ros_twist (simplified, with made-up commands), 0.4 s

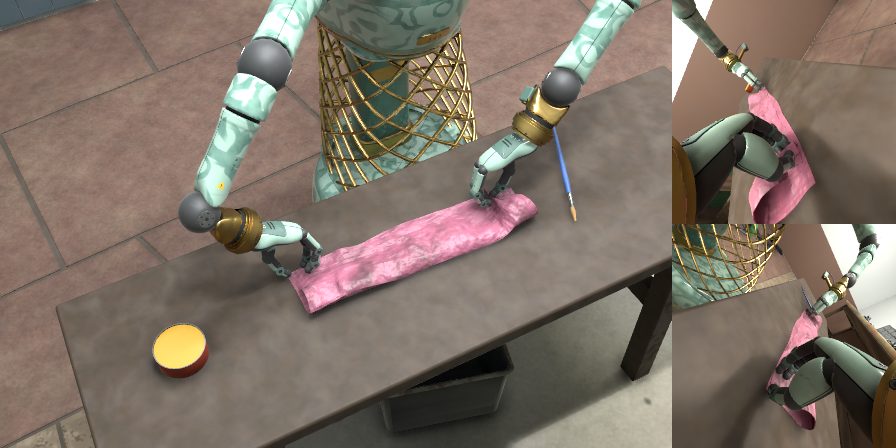R 362 -371 474, 18 7 -98, 2 100 8, 17, tips 13 27 102, 18 55 104, 3 58 104. L 379 -33 472, 17 -8 -98, 3 100 -8, 1, tips 15 -39 98, 17 -51 103, 4 -54 102. Camera 1089 -563 1432, -61 23 -76, 42 90 -7

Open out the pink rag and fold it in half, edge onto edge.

right_twist: {linear: {x: 0.000, y: 0.000, z: -0.003}, angular: {x: 0.00, y: 0.00, z: 0.00}}
right_gripper: {position: 0.008}
right_thumb: {thumb_x: -0.003, thumb_y: -0.021, thumb_z: 0.010}
right_index: {index_x: 0.000, index_y: 0.005, index_z: 0.005}
right_middle: {middle_x: 0.000, middle_y: -0.001, middle_z: 0.003}
left_twist: {linear: {x: -0.001, y: -0.001, z: 0.001}, angular: {x: 0.00, y: 0.00, z: 0.00}}
left_gripper: {position: 0.045}
left_thumb: {thumb_x: -0.010, thumb_y: 0.100, thumb_z: 0.030}
left_index: {index_x: 0.000, index_y: -0.059, index_z: 0.014}
left_middle: {middle_x: 0.000, middle_y: -0.034, middle_z: 0.010}
